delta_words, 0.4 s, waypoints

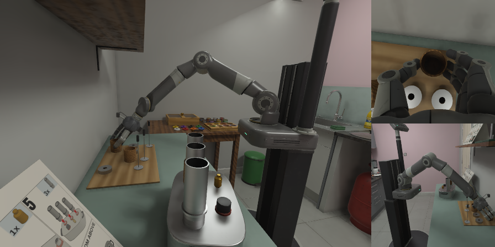R -383 359 941, -59 79 -19, -30 0 95, 58, tips 0 -41 175, 30 38 178, 0 40 178, -30 38 178. Base. Camera 419, 1 24 97, 100 -4 0

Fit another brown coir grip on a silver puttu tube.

R up 6 close 18t500520495i500491498m500488498r500491498 B500500500
